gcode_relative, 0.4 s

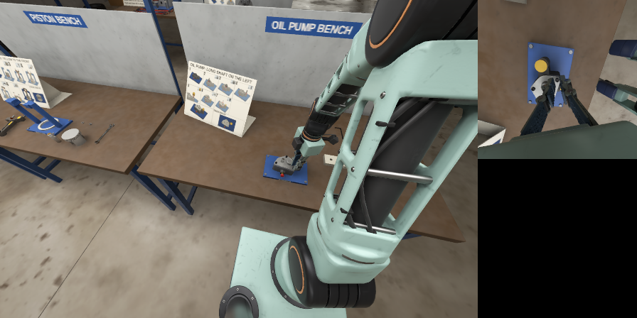R 414 -6 96, 0 -1 -100, -92 -39 0, 14. Base. Camera -10 151 672, 56 13 -82, 22 -98 0

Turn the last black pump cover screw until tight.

G91 G1 X0.9 Y0.8 Z-11.8 A-0.1 B0.1 C10.8 S0.0
